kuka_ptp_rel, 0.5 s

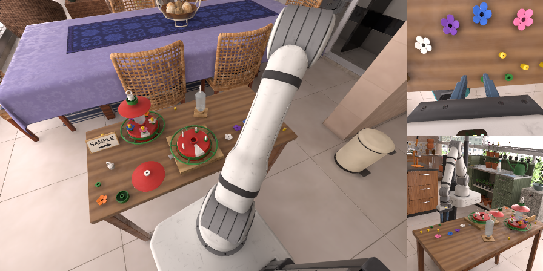R joints 58 35 116 1 29 -53, 308 -400 62, 1 1 -100, -11 -99 -1, 35. Torso joints 476. Base. Head -31 52. Camera -12 111 740, 53 -32 -79, -51 -86 0

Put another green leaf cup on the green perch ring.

PTP_REL {A1 3.93, A2 2.42, A3 -3.15, A4 -0.23, A5 0.72, A6 -3.72}
